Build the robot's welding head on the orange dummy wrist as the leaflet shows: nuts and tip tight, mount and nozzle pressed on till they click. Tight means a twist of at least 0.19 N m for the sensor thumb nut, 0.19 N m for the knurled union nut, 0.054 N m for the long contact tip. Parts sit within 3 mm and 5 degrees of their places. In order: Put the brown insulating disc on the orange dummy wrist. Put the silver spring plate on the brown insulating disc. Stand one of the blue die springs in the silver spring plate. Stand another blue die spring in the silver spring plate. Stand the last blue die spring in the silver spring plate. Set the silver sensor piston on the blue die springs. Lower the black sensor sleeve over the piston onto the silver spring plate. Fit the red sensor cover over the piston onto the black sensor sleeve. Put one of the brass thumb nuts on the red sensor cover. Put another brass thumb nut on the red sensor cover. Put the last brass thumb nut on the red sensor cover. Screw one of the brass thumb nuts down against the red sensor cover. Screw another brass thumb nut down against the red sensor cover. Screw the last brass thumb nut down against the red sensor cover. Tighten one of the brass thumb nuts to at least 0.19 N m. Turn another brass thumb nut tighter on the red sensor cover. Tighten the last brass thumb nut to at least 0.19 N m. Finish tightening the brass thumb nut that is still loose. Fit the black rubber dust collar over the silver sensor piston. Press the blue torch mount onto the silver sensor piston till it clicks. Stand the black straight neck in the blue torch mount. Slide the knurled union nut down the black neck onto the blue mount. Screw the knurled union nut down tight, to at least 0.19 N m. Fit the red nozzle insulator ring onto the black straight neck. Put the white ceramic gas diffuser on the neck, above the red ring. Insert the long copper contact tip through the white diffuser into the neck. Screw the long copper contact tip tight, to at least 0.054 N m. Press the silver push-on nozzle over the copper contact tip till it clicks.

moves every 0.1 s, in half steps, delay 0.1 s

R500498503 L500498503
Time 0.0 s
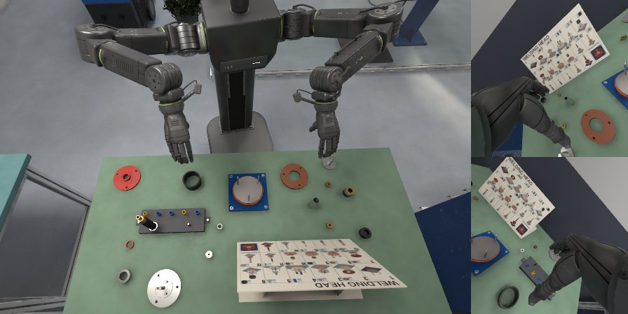C563 R461650338500600500519500402081t513490603i518589604m503590605r489590602l476588586e394613405 L561664348500600500481500598081t513510603i518411604m503410605r489410602l476412586e611616425

R503500503502500499500
R512502508503500492500
R529506515510500481500
R549510523517500464500
R574510534528502447500e501516489
R595504542538506430500e501516489
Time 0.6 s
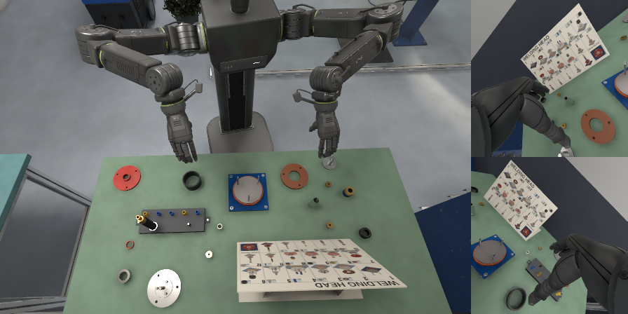C563 R465651340509600504520503402081t513490603i518589604m503590605r489590602l476588586e394614404 L561664348500600500481500598081t513510603i518411604m503410605r489410602l476412586e611616425

R611492552550512414500e501520486
R622472556563520398500e500528484
R624448551578528385500e497534484
R615422538593538375500e497538484
R594396514607548367500e495542485
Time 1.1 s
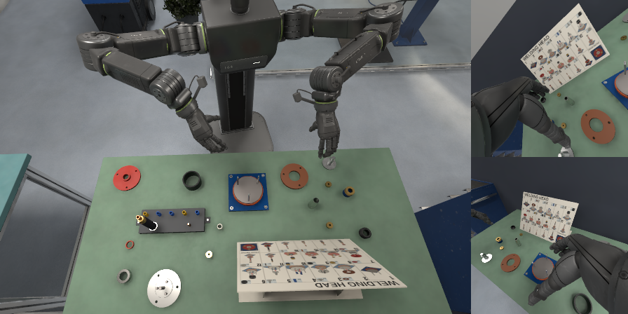C563 R488649350562572531519525405081t513490603i518589604m503590605r489590602l476588586e394618401 L561664348500600500481500598081t513510603i518411604m503410605r489410602l476412586e611616425

R564382479622560363500e495548485
R527382440638570360500e492552488
R485394410653574359500e491552492
R447414393670576361500
R413448387683572363500
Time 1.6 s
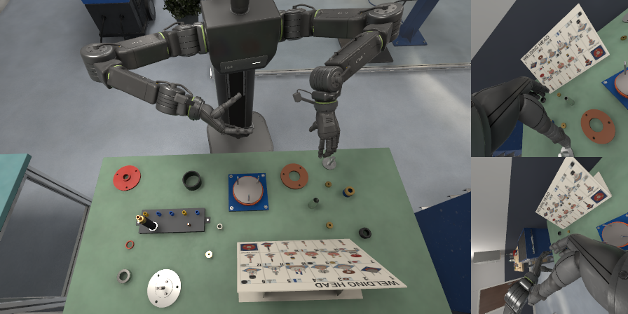C563 R502624345594467513533571438081t513490603i518589604m503590605r489590602l476588586e393626399 L561664348500600500481500598081t513510603i518411604m503410605r489410602l476412586e611616425

R396492395690568365500
R387540412692564368500
R392586440691564372500
R404620475687564380500e482530519 L501500502
R421642513682562390500
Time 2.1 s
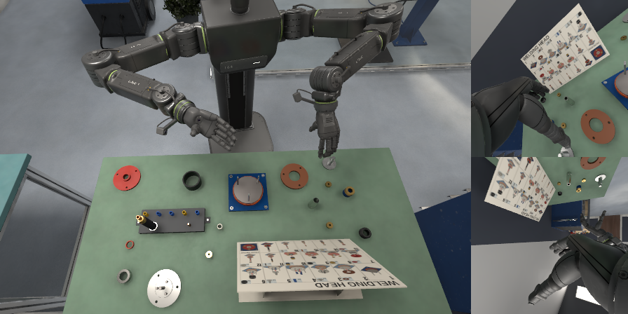C563 R481621321527457414586551501081t513490603i518589604m503590605r489590602l476588586e389633402 L561664348500600500481500598081t513510603i518411604m503410605r489410602l476412586e611616425

R440650550673560403500
R456644580663558420500
R470628606652556434500e487516516
R480606620640552448500e489516515
R488584624623546459500
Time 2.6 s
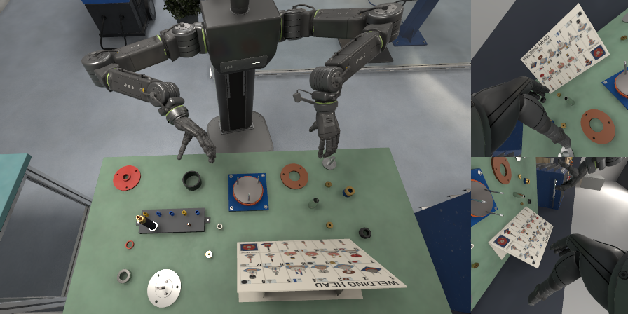C563 R467653330493563422598489482081t513490603i518589604m503590605r489590602l476588586e385638406 L561664348500600500481500598081t513510603i518411604m503410605r489410602l476412586e611616425

R491562618607538471500
R495544607591532480500
R498528589573524487500
R498516568553518491500
R498508544533510495500
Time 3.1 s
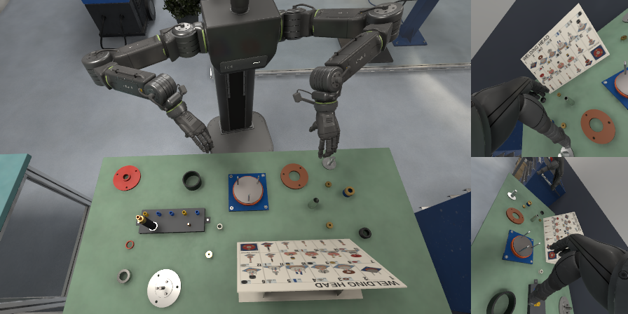C563 R465667354498599485585494449081t513490603i518589604m503590605r489590602l476588586e383639410 L561664348500600500481500598081t513510603i518411604m503410605r489410602l476412586e611616425

hold
hold
R501500504503500500500
hold
hold
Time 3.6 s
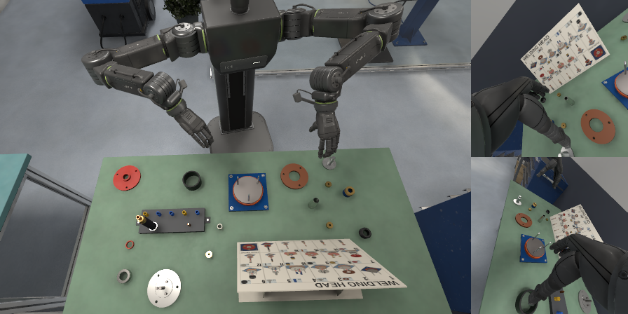C563 R465669360500600500583500444081t513490603i518589604m503590605r489590602l476588586e383639410 L561664348500600500481500598081t513510603i518411604m503410605r489410602l476412586e611616425

hold
hold
R501498504
R501496504
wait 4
L501502510501506502500
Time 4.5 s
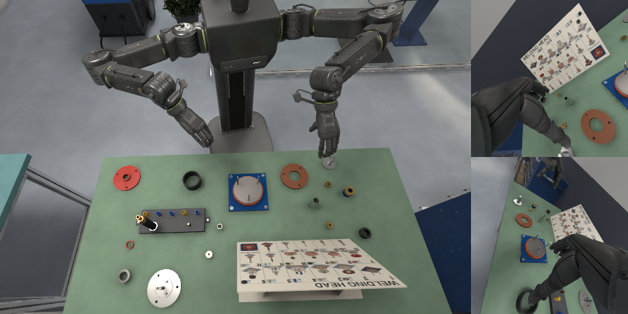C563 R465669360500600500583500444081t513490603i518589604m503590605r489590602l476588586e383639410 L561664348500600500481500598081t513510603i518411604m503410605r489410602l476412586e611616425

L502510530507520505500e523528517
L506520556512540508500e544554536
L515524585515558511500e564578561
L528520606510574512500e572594586
L542514619502582509500e571594613
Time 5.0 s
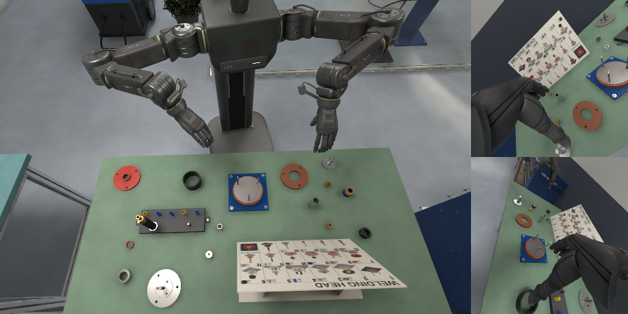C563 R465668360500600500583500444081t513490603i518589604m503590605r489590602l476588586e383640410 L562667356497600507503493600081t513510603i518411604m503410605r489410602l476412586e617623429

L549506621493582504500e562584626
L551502614486574499500e547570628
L546498595485558495500e532550610
L533498569488540495500
L518498540493524495500
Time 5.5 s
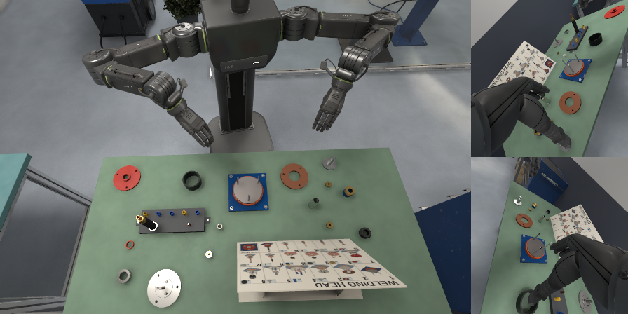C563 R465668360500600500583500444081t513490603i518589604m503590605r489590602l476588586e383640410 L571669378499600502550499587081t513510603i518411604m503410605r489410602l476412586e629638453

hold
hold
hold
hold
hold
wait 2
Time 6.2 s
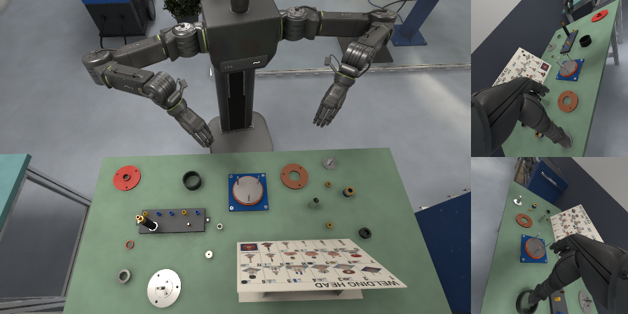C563 R465668360500600500583500444081t513490603i518589604m503590605r489590602l476588586e383639410 L573669381500600500556500583081t513510603i518411604m503410605r489410602l476412586e630640458

L500498503
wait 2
L500498503
Li501500500r500506501l500501500
Lm501500500r500528499l501515506
Li502500500r501552479l504541500
Lm502500500r502547457l506552479
Lr500526460l504537462
Lr500504476l501514466
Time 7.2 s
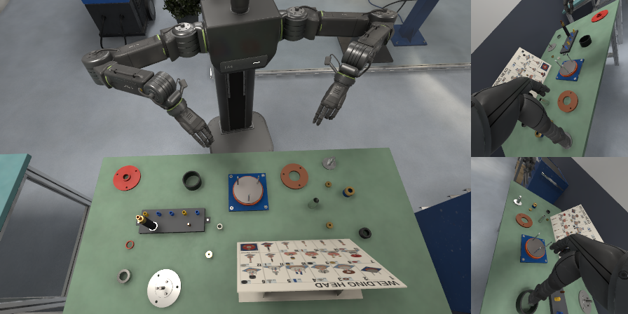C563 R465668360500600500583500444081t513490603i518589604m503590605r489590602l476588586e383639410 L573669381500600500556500583081t513510603i520411604m505410605r491462582l481454585e630640458

Lr501500491l500500482
Ll500500494
L496506495500502500500t500495501i500508501m500505500r501500498l501500498
L486522481500506500500t500490501i500513501m500511500r500500499
L474546461500510500500t500488501i500513500m500512500
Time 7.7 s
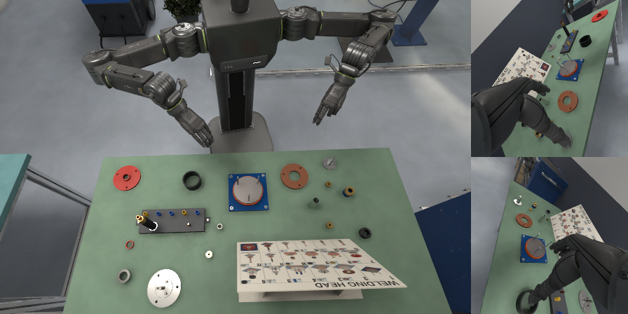C563 R465668360500600500583500444081t513490603i518589604m503590605r489590602l476588586e383639410 L573669381500600500556500583081t513509604i520413605m505412605r492466556l482468551e630640458

L461572436500516500500t500487500i500511500m500512500
L452592420498520501500t500490500i500505500m500510500
L444604411498524501500t500495500i500504500m500505500
L440612406497526500500t500496500m500501500
L439614405497526500500t500488499i500506500m500504499r500500498l500499498
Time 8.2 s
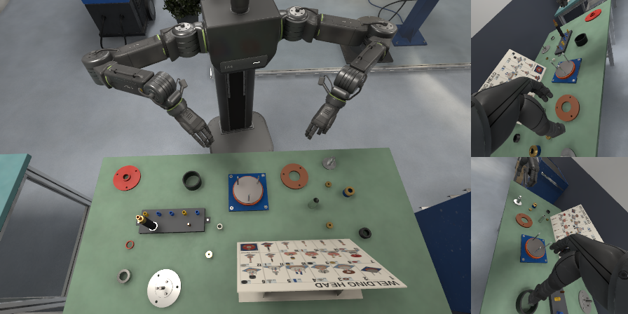C563 R465669360500600500583500444081t513490603i518589604m503590605r489590602l476588586e383639410 L566682368500600501565499576051t513493604i520429605m505429605r492466556l482468550e627644444

L440614404497526500500t500498500i500501500m500502500r500500499l500499500
L440614404497526500500t500502500i500499500e431550393
L441614408497524500500r500500501l500500501
L448616418497522500500
L461610436496516498500
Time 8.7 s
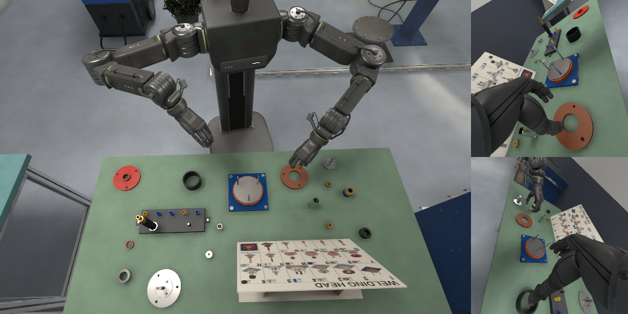C563 R465669360500600500583500444081t513490603i518589604m503590605r489590602l476588586e383640410 L554705349499600501577499563047t513490604i520431605m505431605r492466555l482467550e615654423

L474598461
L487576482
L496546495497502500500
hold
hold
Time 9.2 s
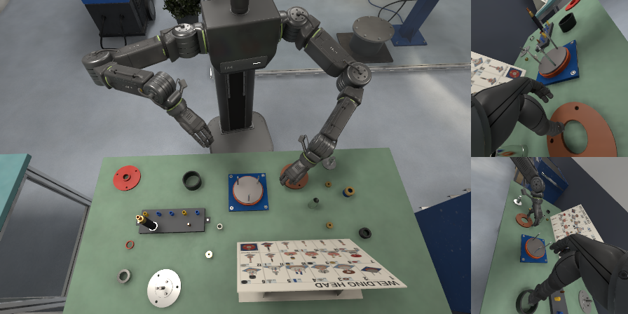C563 R465668360500600500583500444081t513490603i518589604m503590605r489590602l476588586e383640410 L549723341500600500582500558048t513491604i520430605m505430605r492466555l482467550e606664415

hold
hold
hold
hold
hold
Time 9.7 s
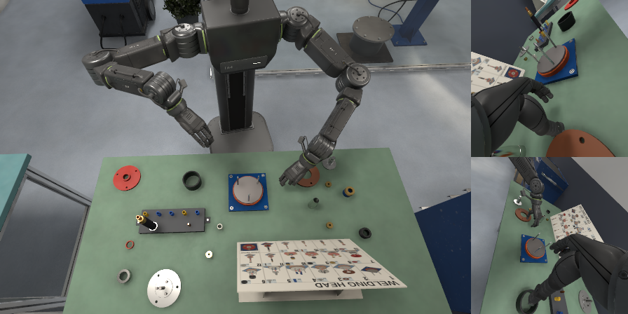C563 R465669360500600500583500444081t513490603i518589604m503590605r489590602l476588586e383640410 L549724341500600500582500557048t513491604i520430605m505430605r492466555l482467550e605664415

hold
hold
L518486506
L540474510
L566466515
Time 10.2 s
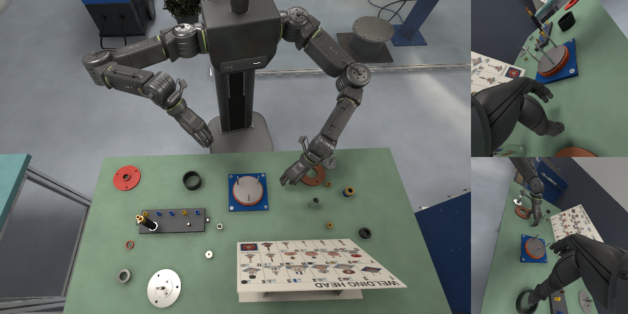C563 R465669360500600500583500444081t513490603i518589604m503590605r489590602l476588586e383640410 L550723341500600500582500558048t513491604i520430605m505430605r492466555l482467550e606664415

L578474517
L564502513
L539528508e505508509
L517532504
hold
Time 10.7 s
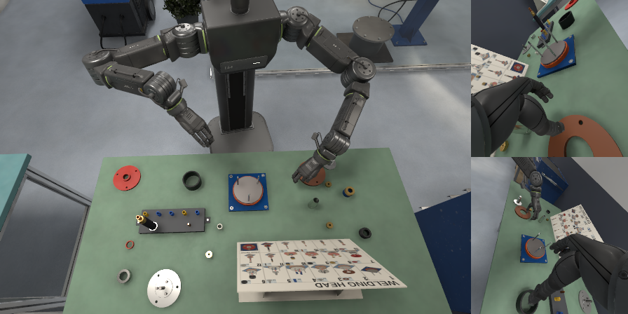C563 R465668360500600500583500444081t513490603i518589604m503590605r489590602l476588586e383640410 L561722343500600500582500557048t513491604i520430605m505430605r492466555l482467550e611663421

hold
hold
hold
L508484503500498500500
L518472506
L529470506
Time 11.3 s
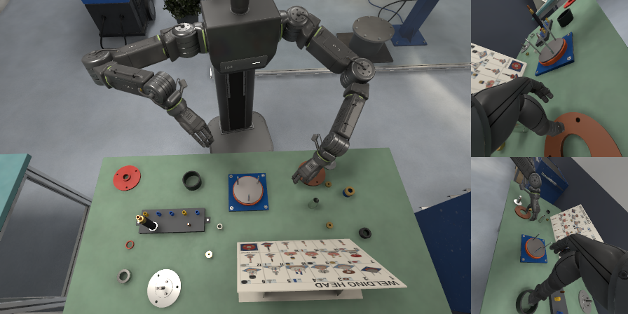C563 R465669360500600500583500444081t513490603i518589604m503590605r489590602l476588586e383640410 L562723343500600500582500558048t513491604i520430605m505430605r492466555l482467550e611663421

L533482508500498500500
L526506506
L515524505500498500500
L508526503
hold
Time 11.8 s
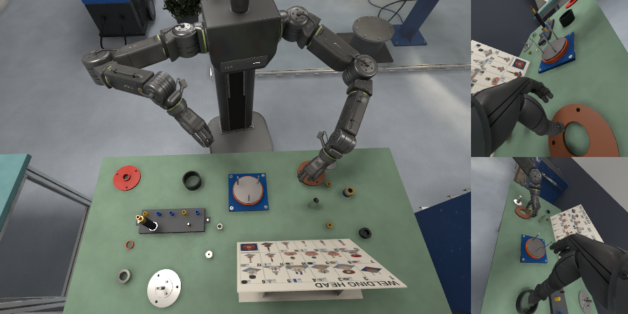C563 R465668360500600500583500444081t513490603i518589604m503590605r489590602l476588586e383640410 L567722344500600500581500559048t513491604i520430605m505430605r492466555l482467550e613663423

L501506502
hold
hold
hold
L498516501
L498532501
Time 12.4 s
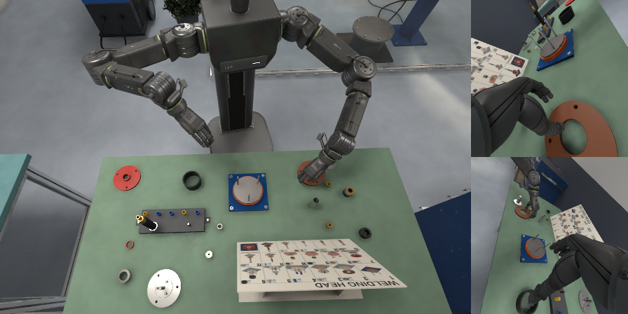C563 R465668360500600500583500444081t513490603i518589604m503590605r489590602l476588586e383640410 L567724344500600500581500559048t513491604i520430605m505430605r492466555l482467550e613664423

L498542501
L500540503
L500528503
hold
hold
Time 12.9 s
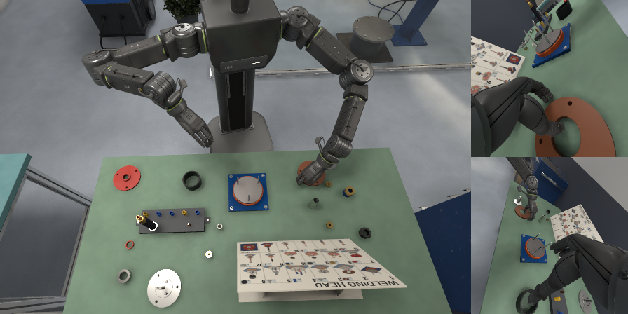C563 R465669360500600500583500444081t513490603i518589604m503590605r489590602l476588586e383640410 L567731344500600500581500559048t513491604i520430605m505430605r492466555l482467550e611667423

Lt500497500i500503500m500503500
Lt500494500i500505500m500505500
hold
Lt500495500i500505500m500505500
Lt500496500i500505500m500505500
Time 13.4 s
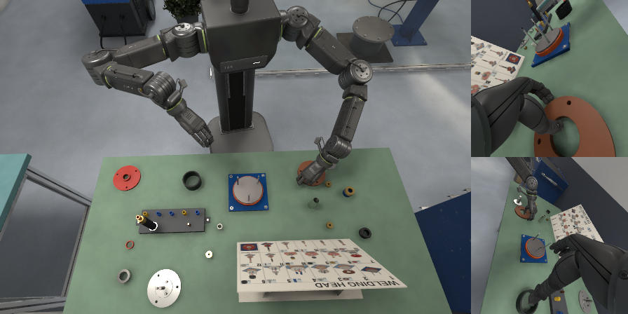C563 R465668360500600500583500444081t513490603i518589604m503590605r489590602l476588586e383640410 L567731344500600500581500559041t513488605i520434605m505435605r492466555l482467550e611667423

Lt500496500i500505500m500505500
Lt500496500i500505500m500505500
Lt500495500i500505500m500505500
Lt500495500i500505500m500499500
L500502503500502500500t500495500i500505500m500499500
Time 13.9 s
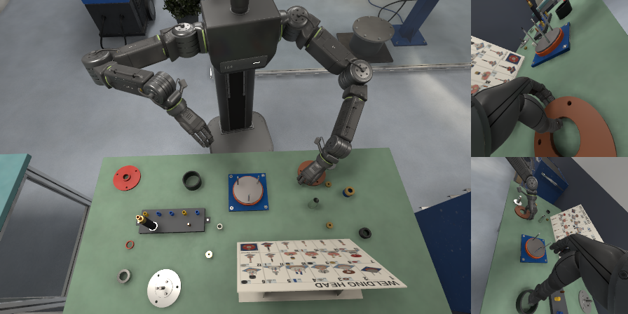C563 R465668360500600500583500444081t513490603i518589604m503590605r489590602l476588586e383640410 L567731344500600500581500559031t513485605i520440605m505441605r492466555l482467550e611667423

Lt500499500i500505500
Lt500494499i500503499m500504499
Lt501488497i499505498m500506498r500500498l500500498
Lt501483496i499507498m500508498l501500498
Lr500500497
Li499507498l501500498
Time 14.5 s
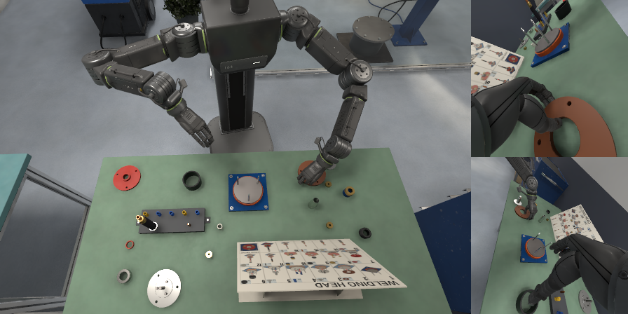C563 R465668360500600500583500444081t513490603i518589604m503590605r489590602l476588586e383640410 L567731344500600500581500559028t513483604i520442605m506442605r492467554l482467549e611667423

Lr500500498
Lr500500498l500500498
hold
Lr500500498l500500498
hold
L501498502r500500498l500499498
L501484502
L501466502
L498446501t500489498i500505499m499505498r500499499l500499499e510470499
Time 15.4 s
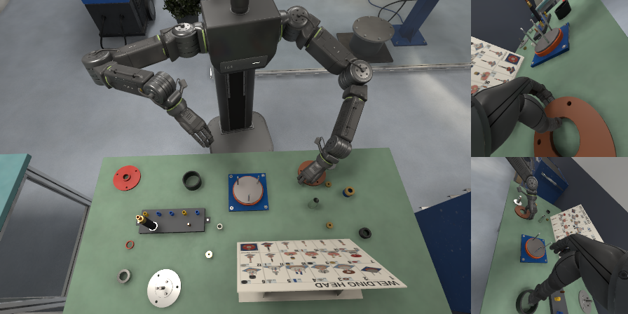C563 R465669360500600500583500444081t513490603i518589604m503590605r489590602l476588586e383640410 L567731344500600500581500558028t513483604i520442605m506442605r492467549l482466544e611667423

L492436507
L461442523500506500500t501488498l500499499
L425458541500512500500t501486497i499506499r500499499
L392476559500518500500t501485497m500506499
L373490570500520500500t501484496i499507498m500507498
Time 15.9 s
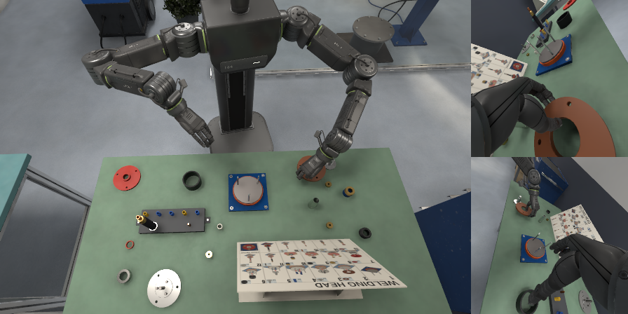C563 R465668360500600500583500444081t513490603i518589604m503590605r489590602l476588586e383639410 L562721346500600500583500556028t512483604i520443605m505442605r492466548l482465543e613662424

L364500575501522502500r499499499
L363504577501522502500e475508471
L361504578501522502500i499507499e469506464
L361504578500524500500
L361504578500524500500
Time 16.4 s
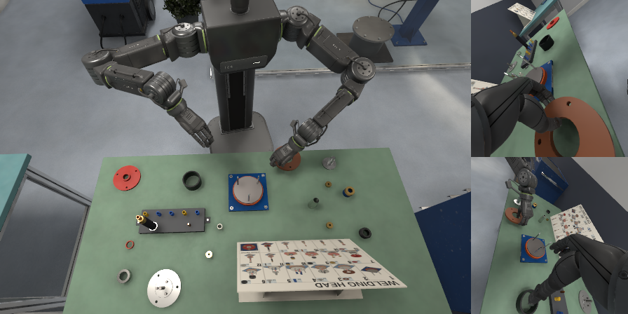C563 R465669360500600500583500444081t513490603i518589604m503590605r489590602l476588586e383639410 L537721360500600500590500544028t512483604i520443605m505442605r491464547l481464543e610663420

L361504578500524500500
L361506578501522502500
L363504577501522502500
L363506577500522500500
L363506577500522500500
